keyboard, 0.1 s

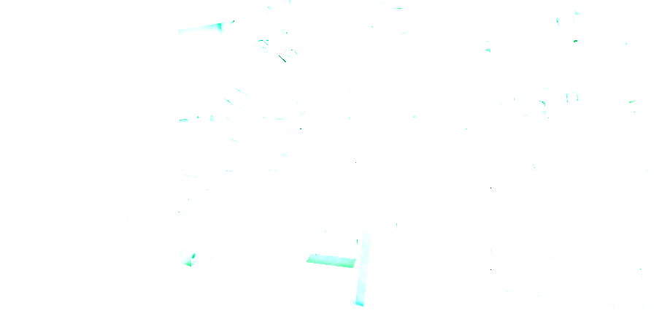R 317 223 1094, 0 100 0, 79 0 62, 128. L 32 276 736, 0 100 -1, -86 0 51, 28. Base. Camera 403, 0 36 93, 100 -1 0

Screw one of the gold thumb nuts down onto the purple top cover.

L> x16
